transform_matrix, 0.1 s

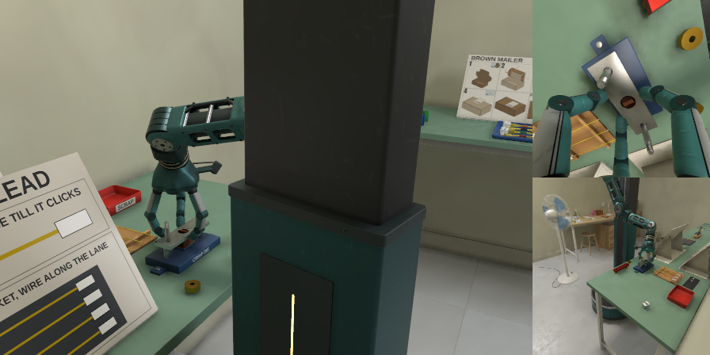R -16 423 55, 0 0 -100, -74 -68 0, 48, tips 0 -30 151, 32 19 153, -26 15 151. Base. Camera -626 -338 514, 72 61 -34, 65 -76 1
matrix: 0.678 -0.735 -0.001 -0.016 -0.735 -0.678 0.000 0.423 0.000 0.001 -1.000 0.055; gripper: 0.048; thumb: 0.000 -0.030 0.151; index: 0.032 0.019 0.153; middle: -0.026 0.015 0.151
base: 0.000 0.000 0.000

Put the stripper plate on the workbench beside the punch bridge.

matrix: 0.678 -0.735 -0.001 -0.016 -0.735 -0.678 0.000 0.423 0.000 0.001 -1.000 0.060; gripper: 0.033; thumb: 0.000 -0.027 0.150; index: 0.021 0.012 0.149; middle: -0.020 0.011 0.149
